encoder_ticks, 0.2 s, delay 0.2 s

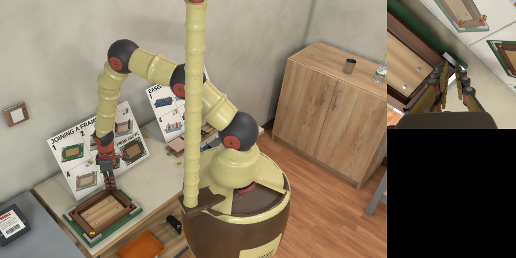R joints -40 53 19 94 3 15 -27, 445 359 49, -1 0 -100, 91 -42 -1, 14. Torso joints 421. Base. Camera -712 530 1299, 69 -34 -64, -42 -91 3
1588,2650,2260,3118,2076,2213,1739,14,421,0,0,2048

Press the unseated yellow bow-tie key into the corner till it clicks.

1625,2575,2275,3188,2050,2203,1707,24,421,0,0,2048
